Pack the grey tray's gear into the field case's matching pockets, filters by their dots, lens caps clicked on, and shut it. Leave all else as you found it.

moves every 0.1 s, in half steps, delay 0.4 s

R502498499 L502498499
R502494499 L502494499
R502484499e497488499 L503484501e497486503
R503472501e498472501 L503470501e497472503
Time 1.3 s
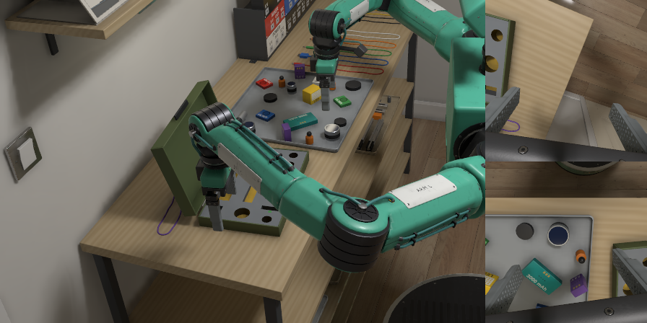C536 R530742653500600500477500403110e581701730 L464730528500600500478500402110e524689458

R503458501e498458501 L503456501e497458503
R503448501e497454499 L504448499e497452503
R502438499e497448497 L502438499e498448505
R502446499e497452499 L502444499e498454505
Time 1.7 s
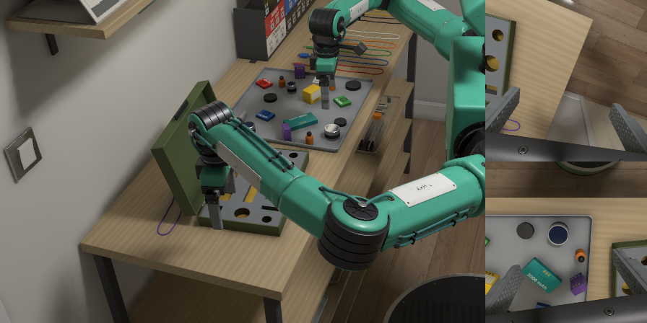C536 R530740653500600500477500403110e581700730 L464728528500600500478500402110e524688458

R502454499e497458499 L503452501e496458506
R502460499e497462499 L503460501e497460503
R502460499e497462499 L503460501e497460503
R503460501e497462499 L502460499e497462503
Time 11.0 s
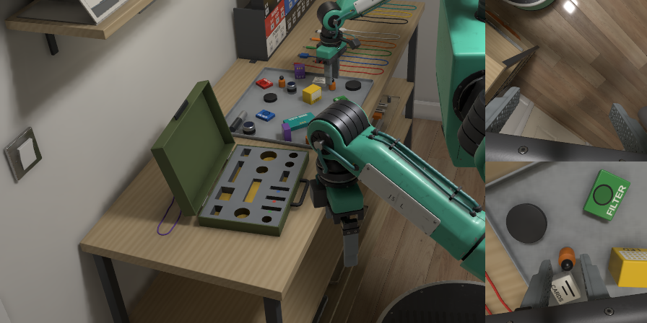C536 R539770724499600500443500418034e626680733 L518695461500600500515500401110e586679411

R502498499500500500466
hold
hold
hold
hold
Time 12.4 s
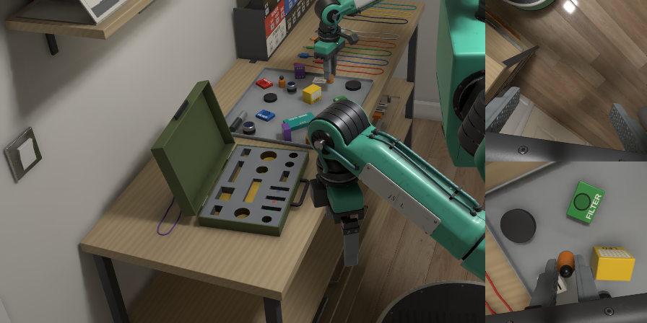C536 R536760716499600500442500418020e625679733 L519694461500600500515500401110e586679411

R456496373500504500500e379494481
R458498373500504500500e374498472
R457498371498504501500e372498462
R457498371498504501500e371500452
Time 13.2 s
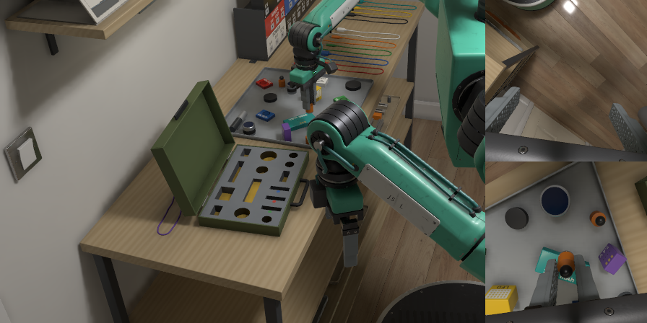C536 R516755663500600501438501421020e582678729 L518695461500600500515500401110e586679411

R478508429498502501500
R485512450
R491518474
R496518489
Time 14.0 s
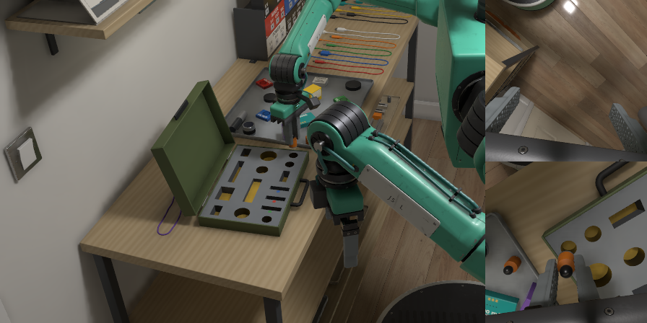C536 R503759629501600500436501423020e547681708 L518695461500600500515500401110e586679411

hold
hold
hold
hold
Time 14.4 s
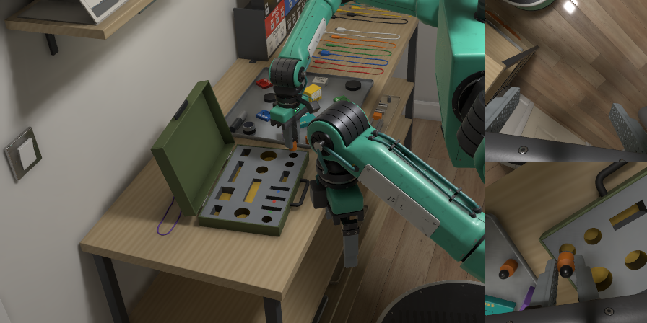C536 R503761629501600500436500423020e546682707 L518695461500600500515500401110e586679411

R503498503
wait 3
R502508499501500502500
R502516495
R503516497501500502500
R502508499
R503506501
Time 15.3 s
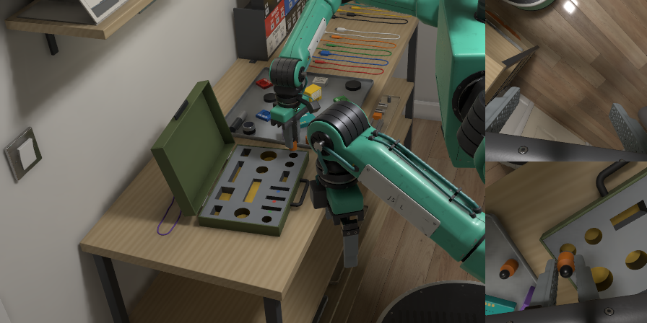C536 R503761629501600500436500423020e546682708 L518695461500600500515500401110e586679411

R503510501
R503516501
R503520501
R503518501
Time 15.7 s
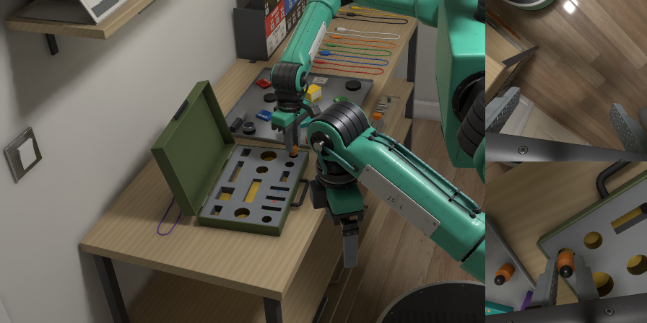C536 R503764628499600501436500423020e545683707 L518695461500600500515500401110e586679411

R501512502
R501506504
hold
hold
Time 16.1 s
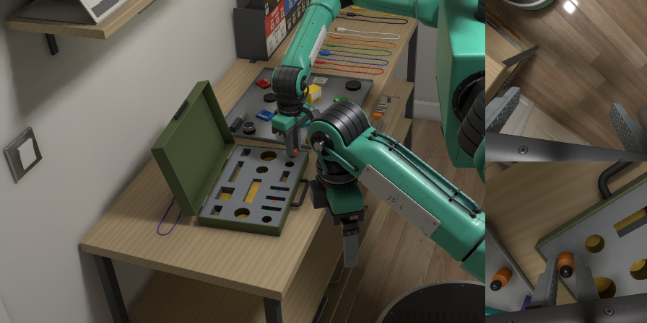C536 R503767628500600501436500423020e545685706 L518695461500600500515500401110e586679411

hold
R503498501500500500510
hold
hold
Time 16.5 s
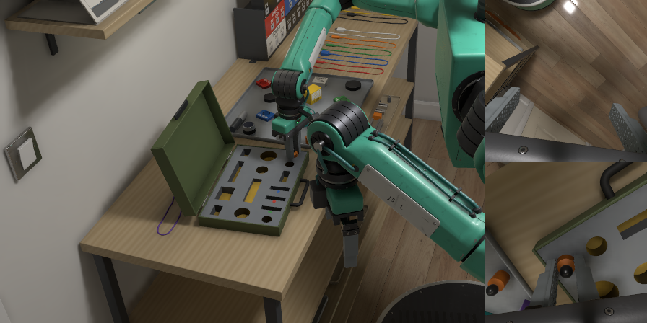C536 R503769628499600501436500423020e545686706 L518695461500600500515500401110e586679411

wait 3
R503468501
R508442510500500500518e508466510
R535452547e545468544
R568482586500496500500e588484575
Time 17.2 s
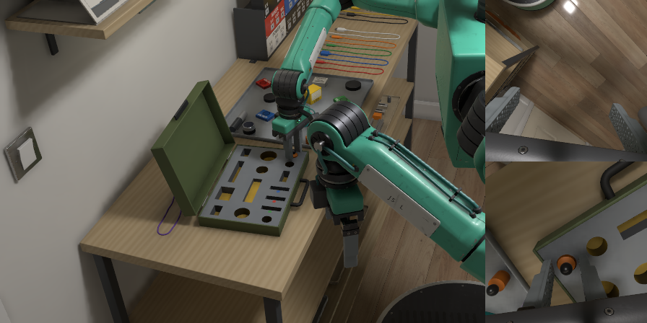C536 R503769628500600501436500423030e545686706 L518695461500600500515500401110e586679411

R587498609497494499500e614490583
R588500611497494499500
R584498608500494500500
R584500606502494499500
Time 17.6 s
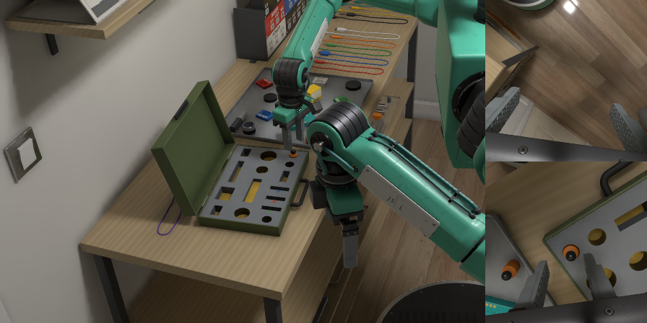C536 R506761631499600501436500423048e549681710 L518695461500600500515500401110e586680411

R576506596501494497500
R565516583499496498500
R548524559
R532528538500498500500
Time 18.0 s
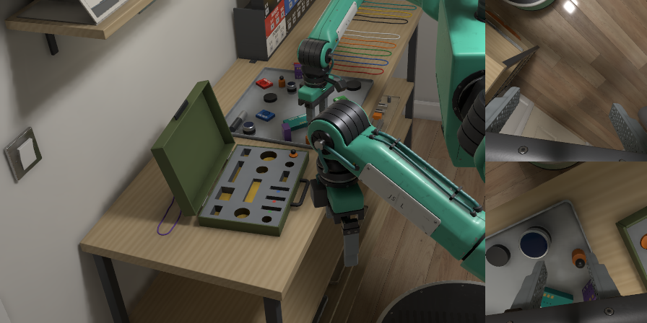C536 R524761654499600500439499420048e576680727 L519695461500600500515500401110e586679411

R515528520
R507524508
R503518503
R502510499
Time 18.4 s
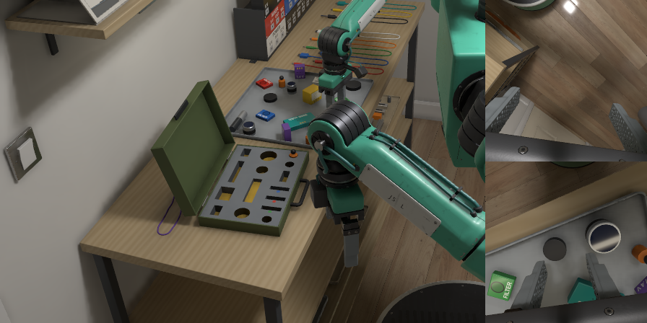C536 R538764671500600499442499419048e601681733 L519695461500600500515500401110e586679411

R502504499
hold
hold
hold
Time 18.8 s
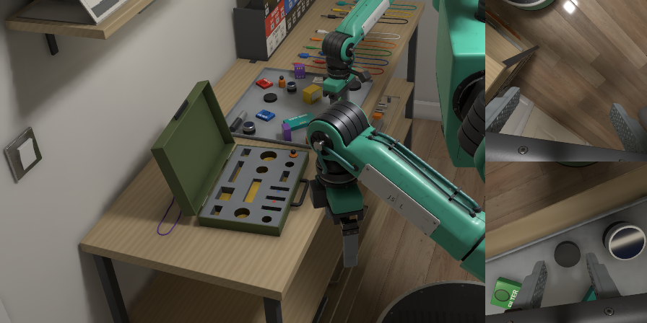C536 R540769674500600500443500418048e603682733 L518695461500600500515500401110e586679411

hold
hold
R500500500
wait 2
R502498499
hold
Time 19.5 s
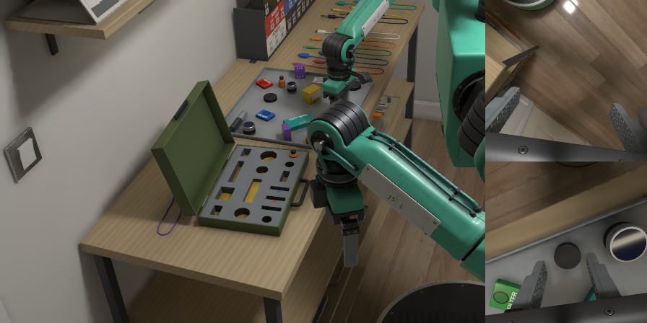C536 R540770674500600500442500418048e603682733 L518695461500600500515500401110e586679411

R502500499
R503512497
R503524497
R503526497
R502522499
R503512501
hold
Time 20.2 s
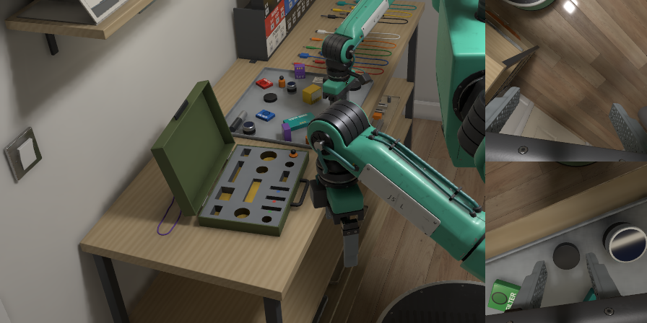C536 R540771673500600500443500418048e602682733 L518695461500600500515500401110e586679411

hold
R502498499500500500460
R502498499502500499460
R502500499500500500460
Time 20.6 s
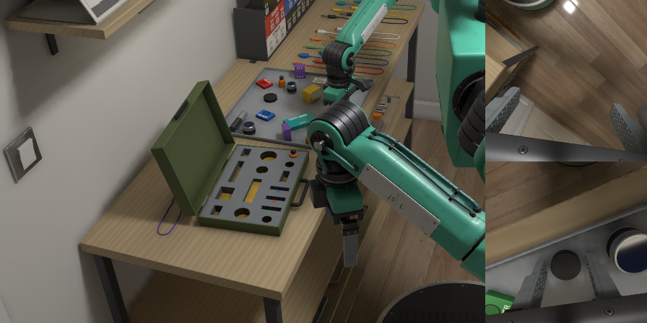C536 R540776673500600500442500418048e600684733 L518695461500600500515500401110e586679411

R502500499500500500490
R503500501500500500490
R503500501500500500490
hold
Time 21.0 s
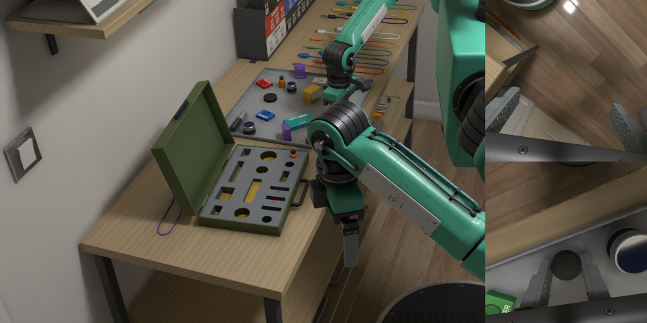C536 R540776673500600500443500418035e600684733 L518695461500600500515500401110e586679411

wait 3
R498468505
R490438518e518476504
R469426551
R446436582
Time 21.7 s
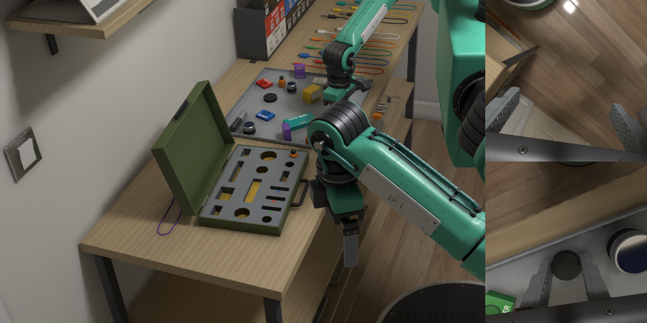C536 R540776673500600500442500418034e600684733 L518695461500600500515500401110e586679411

R433458604
R427480612
R424494616
R426498615
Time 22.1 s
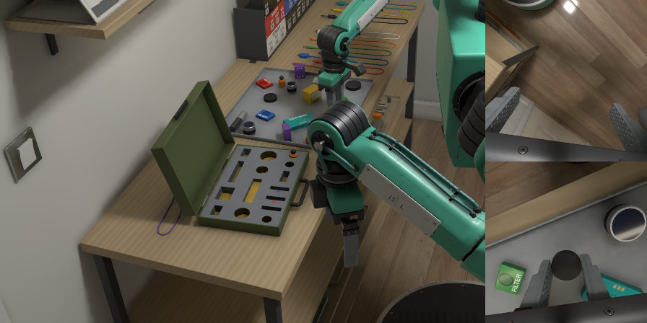C536 R535764680500600500442500418034e604680734 L519695461500600500515500401110e586679411

R433500604
R441500593
R455502571
R468506549e473496497
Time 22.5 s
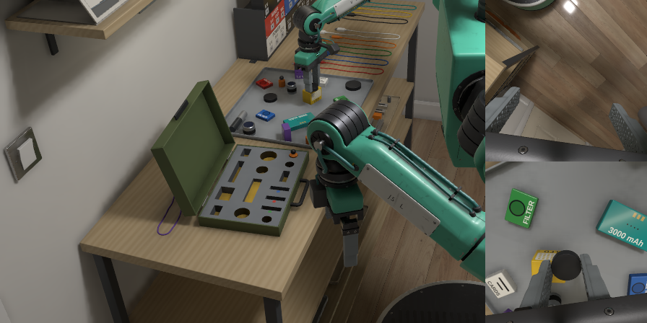C536 R520760704501600499442500418034e605679734 L518695461500600500515500401110e586679411

R481510530e477498495
R490512518e484500497
R496514508
R501510502
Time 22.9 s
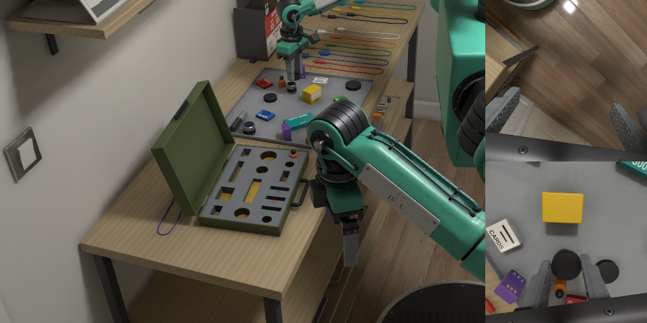C536 R509761721501600499442500418034e598679733 L518695461500600500515500401110e586679411

R502506499
hold
hold
hold
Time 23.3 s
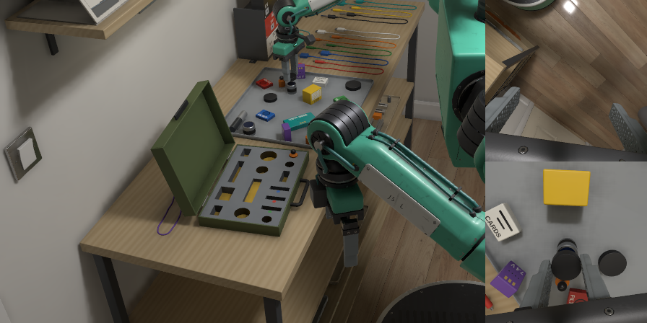C536 R507763725500600500442500418034e595679732 L518695461500600500515500401110e586679411

R503508497
R504516494
R505518496
R504514499
R502512499
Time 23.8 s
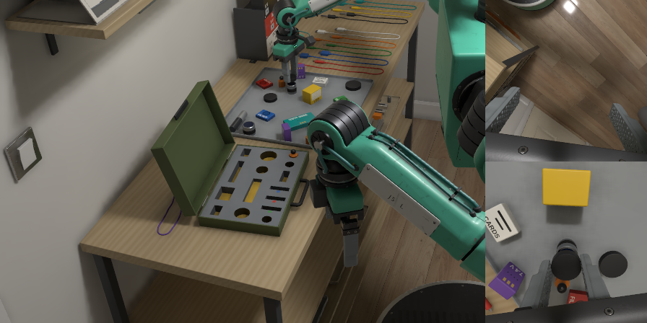C536 R507764725500600500442500418034e595679732 L518695461500600500515500401110e586679411

R502512499
R502514499
R502516499
R503516501
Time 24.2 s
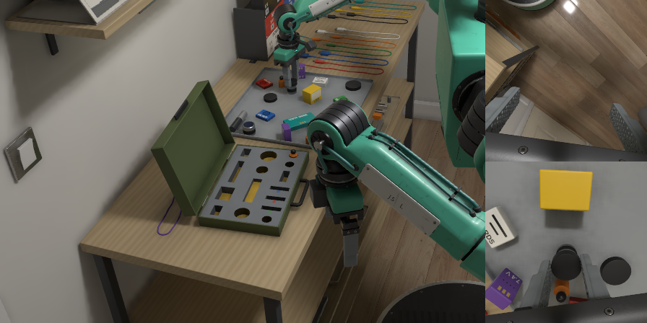C536 R507768724500600500442500418034e594680732 L518695461500600500515500401110e586679411

hold
R503502501
R502486499
R502462499
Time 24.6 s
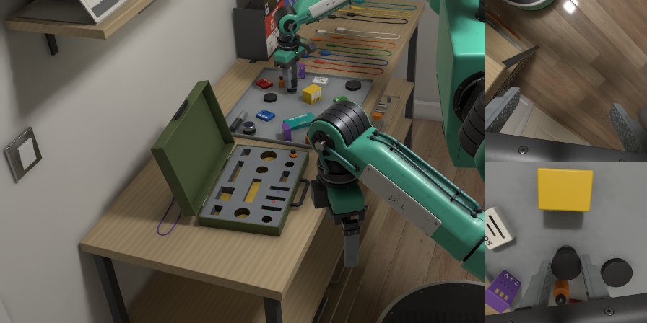C536 R507769724500600500442500418034e593681732 L519695461500600500515500401110e586679411

R502446499
R504458499
hold
hold
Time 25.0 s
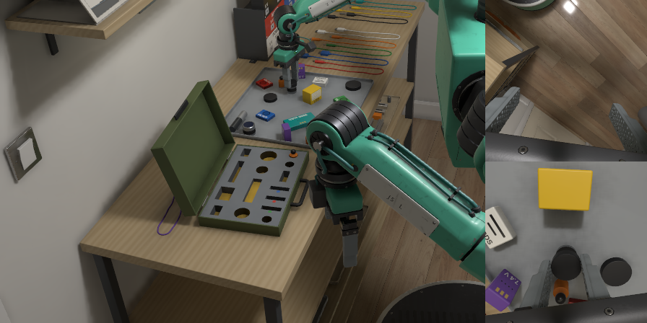C536 R507768724500600500442500418034e594681732 L518695461501600500515500401110e586679411

hold
hold
hold
R500472487
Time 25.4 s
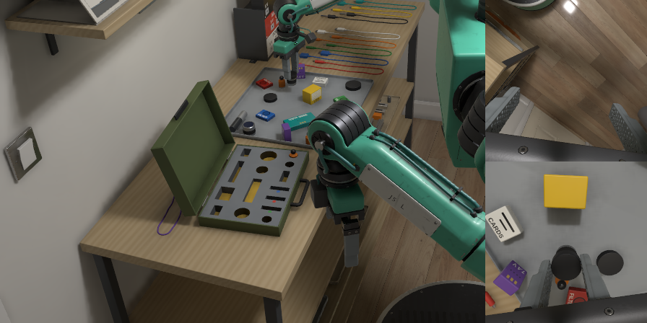C536 R507761724500600500442500418034e596679732 L519695461500600500515500401110e586679411

R495450468
R486454429e476484491
R478474393e454484489
R473488374
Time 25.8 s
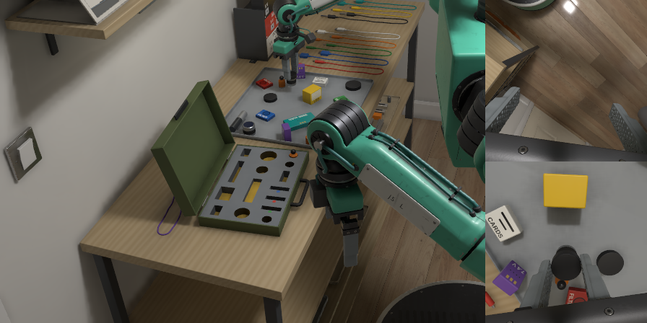C536 R507761724500600500442500418034e596679732 L518695461500600500515500401110e586679411

R474496371
R474498371
R477498373
R477498373e415492462
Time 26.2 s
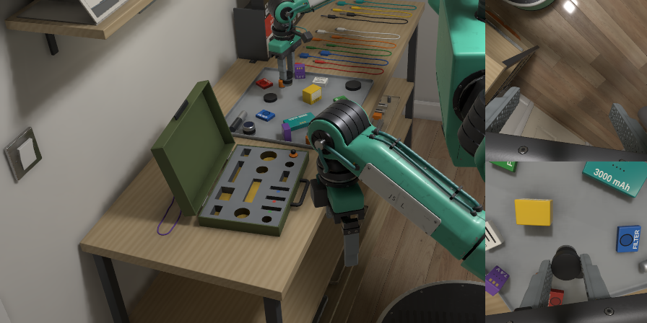C536 R503753707500600500442500418034e592676732 L519695461500600500515500401110e586679411

R475498373
R472498372
R474498371
R475498373
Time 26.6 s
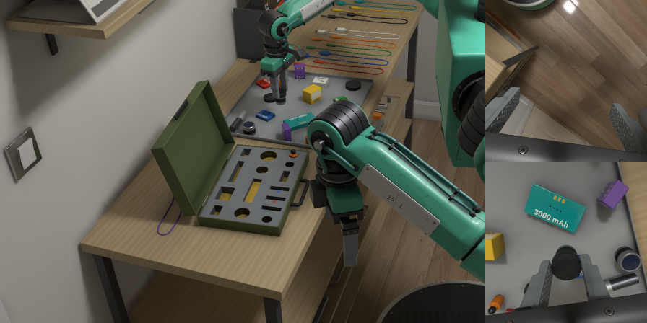C536 R497753680500600500442500418034e577676727 L518695461500600500515500401110e586679411

R475498373500500500500e412498429
R475498373
R474498376
R480502393
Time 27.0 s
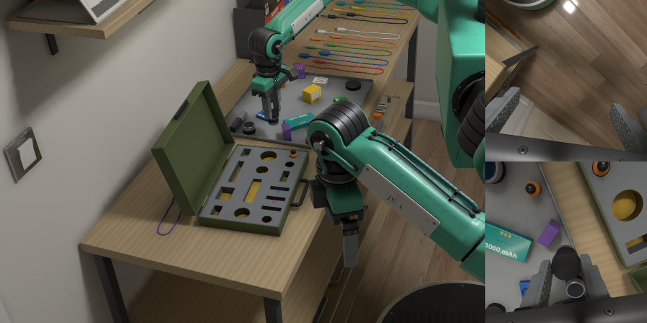C536 R490753654500600500442500418034e558676717 L518695461500600500515500401110e586680411

R485504414
R490512440
R494518458
R497518478
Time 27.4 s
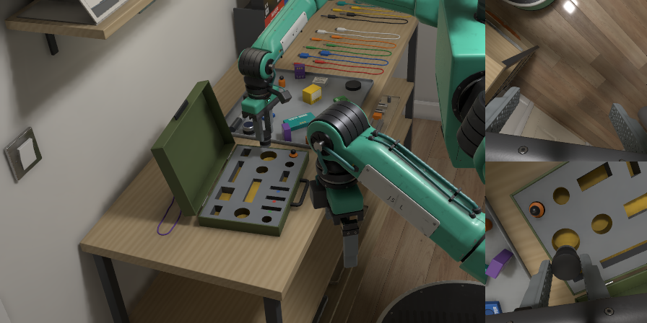C536 R484753627501600501442501418034e540676701 L518695461500600500515500401110e586680411

R499516492
R502514499
R503510501
hold
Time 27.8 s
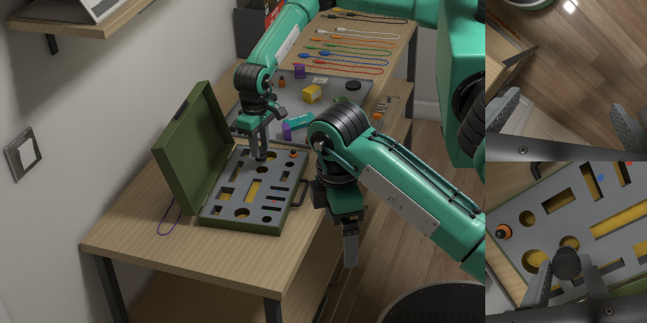C536 R482756615501600500442501418034e531678691 L518695461500600500515500401110e586680411

hold
hold
hold
hold
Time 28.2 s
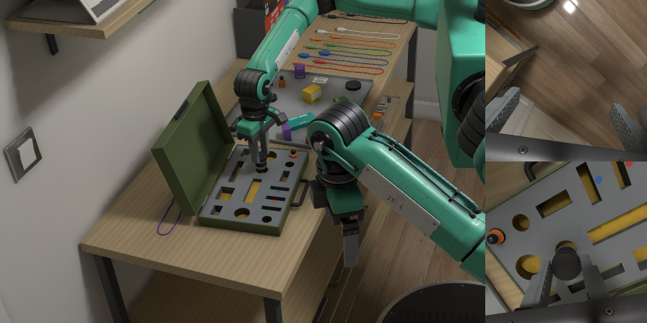C536 R481759614501600500442500418034e530680689 L518695461500600500515500401110e586680411

R503498503
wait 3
R503506501499500503500
R503512501
R503514501
R503512501e495500493
R503516501
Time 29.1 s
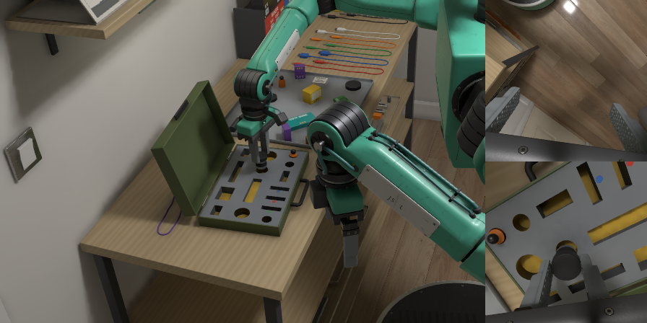C536 R481759614501600500442501418034e531680690 L518695461500600500515500401110e586680411

R503520501
R503522501
R503520501 L503498503
R503512501
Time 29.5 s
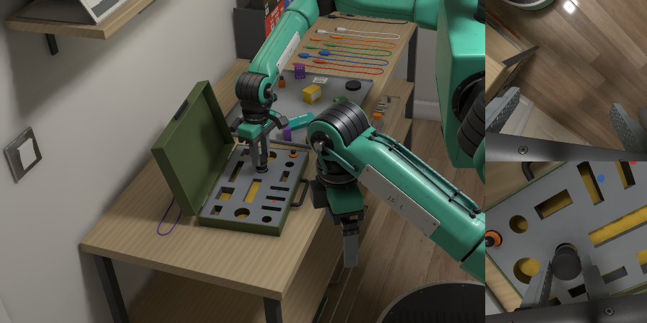C536 R482762614500600500442500418034e531681689 L518695461500600500515500401110e586680411

hold
hold
hold
R503498501500498500510
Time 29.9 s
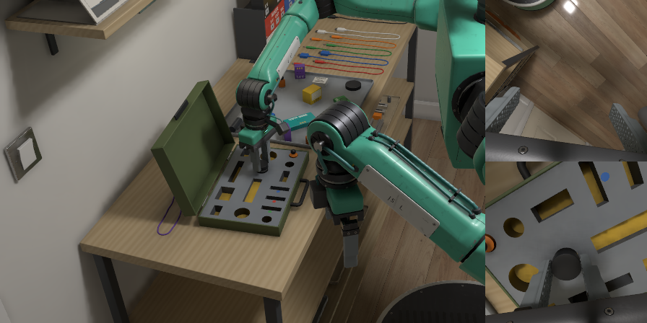C536 R482767614500600500442500418034e530683689 L518695461500600500515500401110e586680411

hold
hold
hold
hold
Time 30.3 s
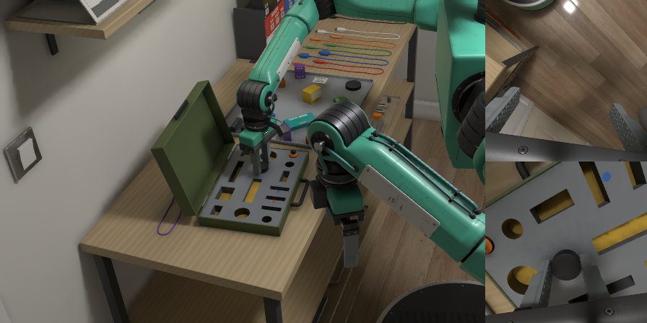C536 R482767614500600500442500418036e530684689 L518695461500600500515500401110e586680411

hold
R503466508
R509440520501502502517
R525442559499504503500
R544466601500506500500
R550484626499506498500
R552494630499508498500e589490590
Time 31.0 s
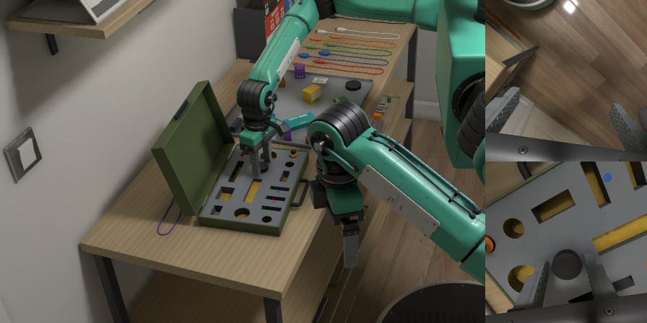C536 R482765615500600500443500418044e531683689 L518695461500600500515500401110e586680411

R554498630499510498500e595490583
R553498628500510500500
R553500628502510499500
R553500628502510499500
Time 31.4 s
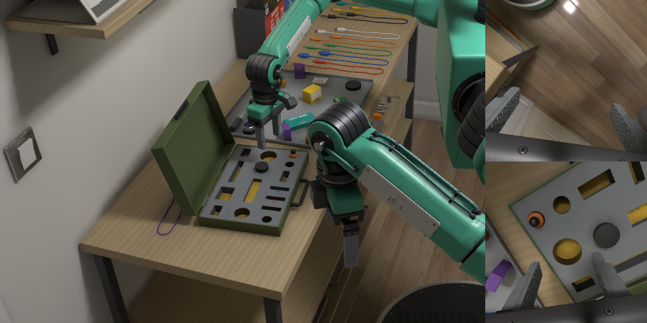C536 R489757632499600500440499420061e543678705 L519695461500600500515500401110e586680411

R554498630501512497500
R553498628499510498500
R553498628500510500500e609498534
R552500626500510500500
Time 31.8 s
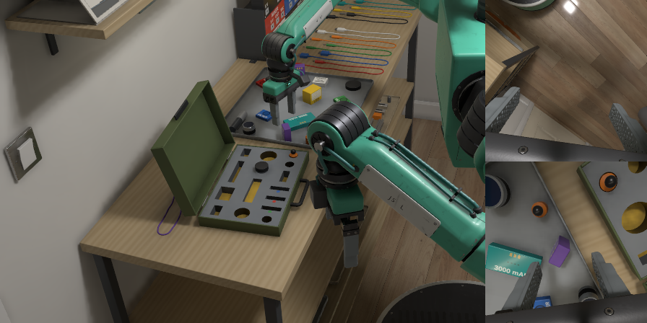C536 R500757659499600500435499424061e565677721 L519695461500600500515500401110e586679411

R546500613502508499500
R540504596502506499500
R528508573
R520514552
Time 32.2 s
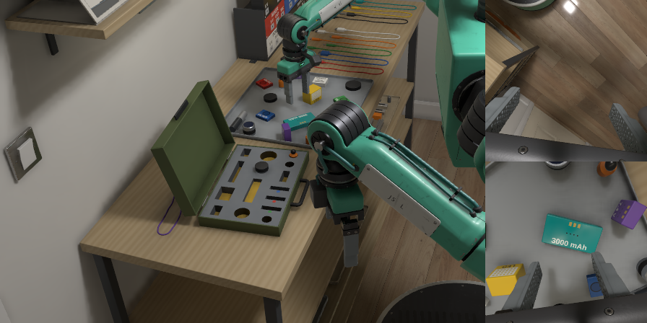C536 R512757685500600499429499429061e589677731 L518695461500600500515500401110e586679411

R512518530
R509518514
R503516503
R502510499500502500500
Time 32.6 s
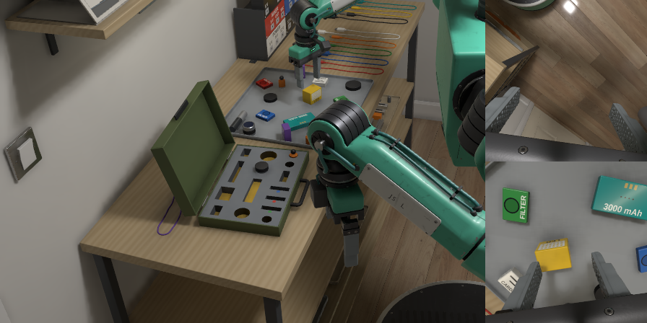C536 R520758706500600500426500433061e606678734 L519695461500600500515500401110e586679411

R502504499
hold
hold
hold
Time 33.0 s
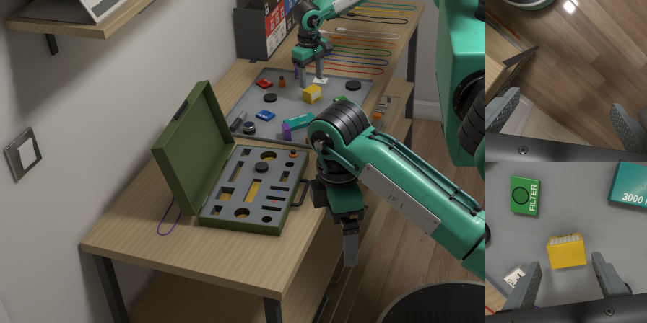C536 R522762710500600500426500433061e607679734 L518695461500600500515500401110e586679411

hold
hold
R501500497
hold
R501498497
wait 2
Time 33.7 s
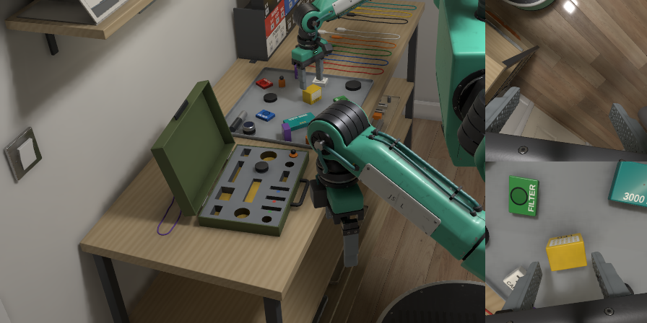C536 R522762710500600500425500433061e607679734 L518695461500600500515500401110e586679411

R502520499
R502538499501500502500
R503540501
R502528499
R502514499
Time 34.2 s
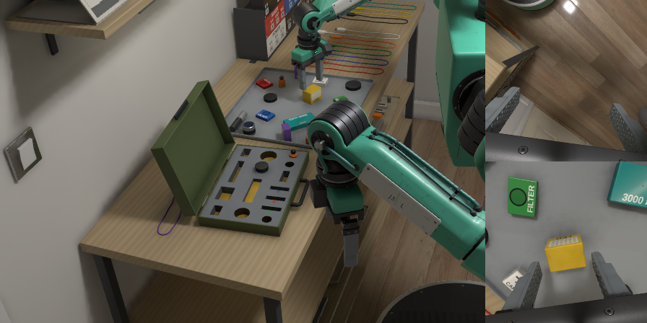C536 R522763710500600500425500433061e607679734 L518695461500600500515500401110e586679411

R502504499
hold
R502498499500500500460
R502498499500500500460
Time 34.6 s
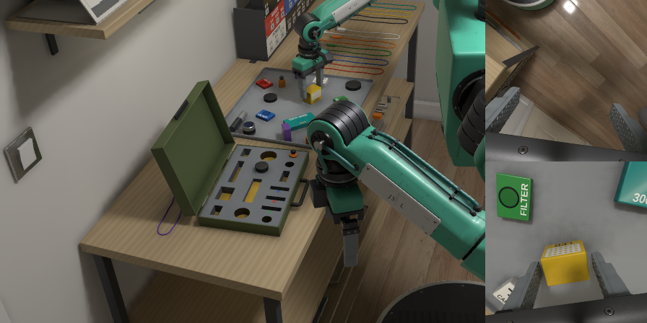C536 R522770710499600500426500433061e605680734 L518695461500600500515500401110e586679411

R502498499500500500460
R502498499500500500490
R502498499500500500490
R502498499500500500490
hold
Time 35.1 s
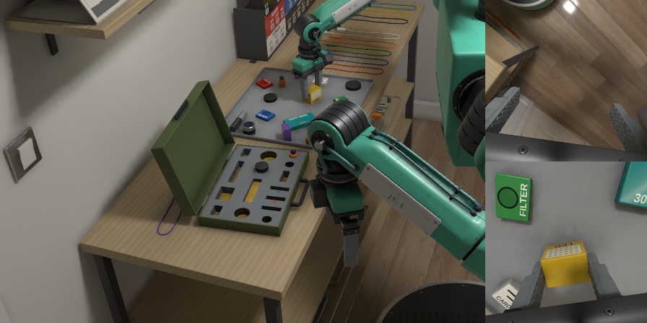C536 R522771710499600500426500433049e605680734 L518695461500600500515500401110e586679411

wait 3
R499470496
R493442486500498500500
R477428453500496500500e476482498 Le497498499
R460432421500492500500e443482494
R447448398500490500500e416484483
R442470389500488500500e399490478
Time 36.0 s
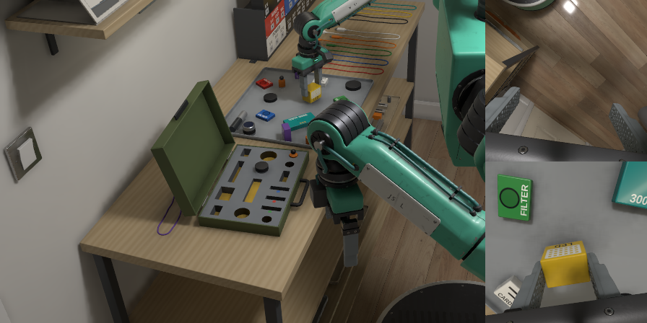C536 R521767709500600500426500433049e605680734 L518695461500600500515500401110e586679411

R441484385500486500500e392490470
R443492384500484500500e387490461
R443496386500484500500
R441496385498484501500
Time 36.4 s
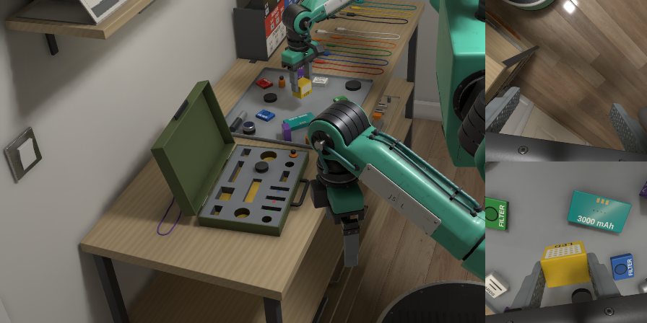C536 R512755692500600500429500429049e596677732 L518695461500600500515500401110e586679411

R442498387498482501500
R442498387498482501500
R442498387501482502500e399498423
R441498385501482502500e403496415
